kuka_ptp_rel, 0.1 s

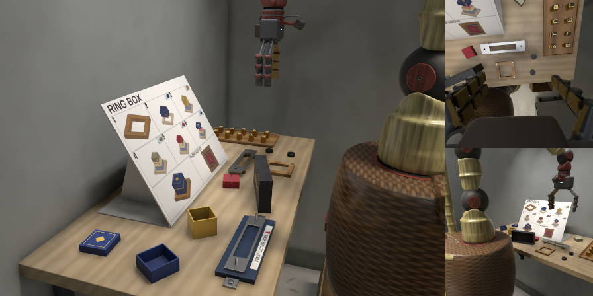R joints 31 -2 22 107 0 52 -31, 428 -242 255, 0 0 -100, -1 -100 0, 125. Torso joints 265. Camera 170 826 444, 33 -88 -35, -93 -36 1

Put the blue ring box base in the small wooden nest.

PTP_REL {A1 -2.37, A2 -0.74, A3 0.59, A4 1.23, A5 -0.03, A6 -1.06, A7 3.06}
GRIP(85.4)
